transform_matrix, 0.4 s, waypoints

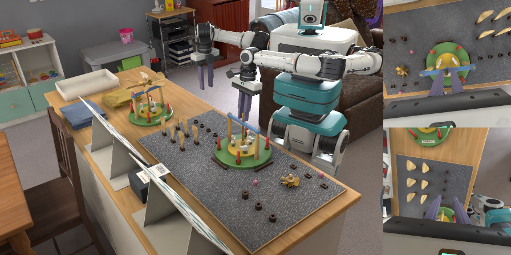R 317 -370 249, 2 0 -100, -96 26 -2, 38. L 396 -112 198, 13 -3 -99, -26 -96 -1, 19. Base. Camera 1406 550 889, -62 -59 -52, -66 75 -7
right matrix: -0.262 -0.965 0.020 0.317 -0.965 0.263 0.001 -0.370 -0.006 -0.019 -1.000 0.249; gripper: 0.038
left matrix: 0.956 -0.263 0.127 0.396 -0.262 -0.965 -0.029 -0.112 0.130 -0.005 -0.991 0.198; gripper: 0.019
base: 0.000 0.000 0.000

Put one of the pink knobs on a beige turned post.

left matrix: 0.957 -0.263 0.120 0.388 -0.262 -0.965 -0.030 -0.094 0.124 -0.002 -0.992 0.248; gripper: 0.038
